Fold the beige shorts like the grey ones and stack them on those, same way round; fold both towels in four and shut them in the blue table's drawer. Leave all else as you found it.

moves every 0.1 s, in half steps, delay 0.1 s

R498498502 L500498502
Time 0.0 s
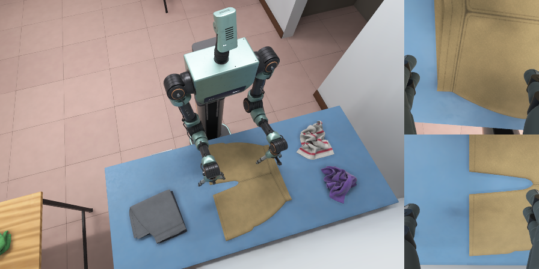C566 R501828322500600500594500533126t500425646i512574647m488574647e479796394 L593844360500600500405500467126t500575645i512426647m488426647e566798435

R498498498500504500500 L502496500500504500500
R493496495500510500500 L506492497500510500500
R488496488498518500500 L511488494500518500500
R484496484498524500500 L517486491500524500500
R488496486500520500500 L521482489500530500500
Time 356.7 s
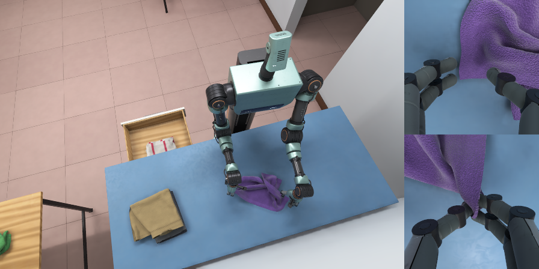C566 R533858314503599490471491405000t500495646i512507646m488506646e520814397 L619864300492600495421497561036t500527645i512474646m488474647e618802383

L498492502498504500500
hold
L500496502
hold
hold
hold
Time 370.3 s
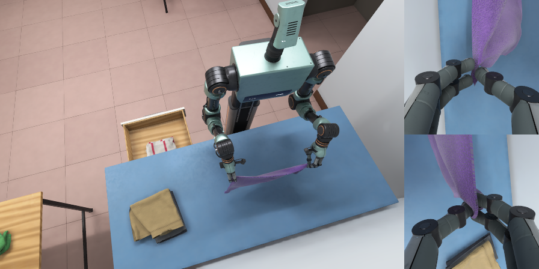C566 R529796321521590461508458410000t500495646i512507646m488505646e502784409 L634796338493590456479542588000t500513645i512497647m488495646e630784430

R497536507 L501536506504502499500
R503542479504498501500 L503544481504500497500
R505544463503498504500 L505544463504500497500
R506540457 L504540457502500498500
R508532454501500504500 L508532454502500498500
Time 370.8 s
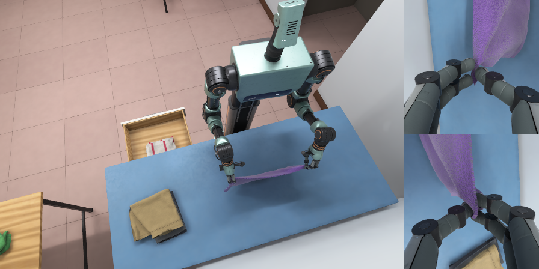C566 R529807317519591463510461408000t500495646i512507646m488505646e504784411 L635807335494591459480539590000t500513645i512497647m488495646e628785431

R508524454 L508524454499500496500
R509520452498500502500 L507520450499500496500
R509522450498500502500 L507522450499500496500
R509522448499500504500 L507522449
R507524450 L507524450500500498500
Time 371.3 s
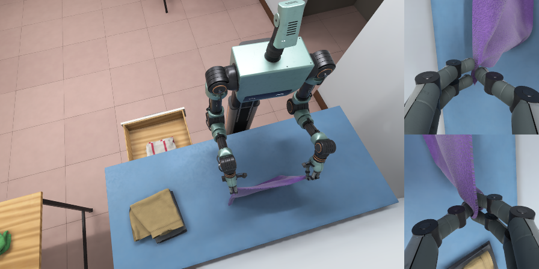C566 R531814305517591463511461408000t500495646i512507646m488505646e508784403 L637813323496592460481539590000t500513645i512497647m488495646e627784422

R508524454 L507524452500500498500
R508526456 L508528454
R506528455498500502500 L508530456500500498500
R506530455 L508530456
R508530456 L506530457
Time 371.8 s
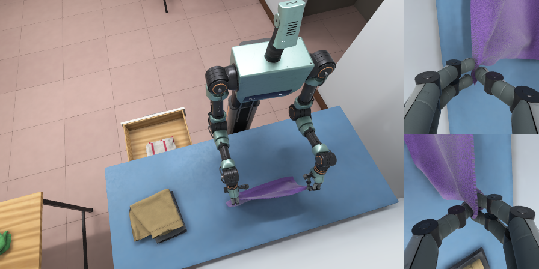C566 R533822291515592463511461409000t500495646i512507646m488505646e512782390 L639822309498592460482538590000t500513645i512497647m488495646e628782409

R508532456 L506530455500500498500
R506532457 L506530457
R506532457498500502500 L506530457498500498500
R506530457 L508530456
R508528456496500501500 L508530456496500499500
